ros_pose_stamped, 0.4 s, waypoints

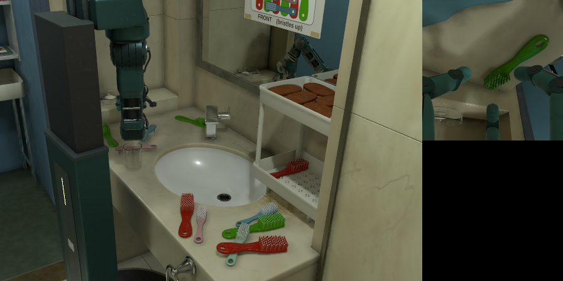R 268 386 114, -19 40 -90, -97 4 22, 65, tips 0 -41 153, 35 20 152, -35 20 153. Base. Camera -583 -1216 855, 57 70 -43, 78 -63 3
pose: {position: {x: 0.2676, y: 0.3863, z: 0.1143}, orientation: {x: -0.658, y: 0.718, z: 0.217, w: 0.066}}
gripper: {position: 0.0652}
thumb: {thumb_x: 0.0000, thumb_y: -0.0409, thumb_z: 0.1527}
index: {index_x: 0.0355, index_y: 0.0205, index_z: 0.1523}
middle: {middle_x: -0.0353, middle_y: 0.0204, middle_z: 0.1526}
base: {forward: 0.0000, left: 0.0000, turn_left: 0.000}

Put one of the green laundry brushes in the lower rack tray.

pose: {position: {x: 0.2177, y: 0.4287, z: 0.1165}, orientation: {x: -0.796, y: 0.599, z: 0.058, w: 0.065}}
gripper: {position: 0.0655}
thumb: {thumb_x: 0.0000, thumb_y: -0.0410, thumb_z: 0.1526}
index: {index_x: 0.0362, index_y: 0.0210, index_z: 0.1523}
middle: {middle_x: -0.0355, middle_y: 0.0202, middle_z: 0.1525}
base: {forward: 0.0001, left: 0.0000, turn_left: 0.000}
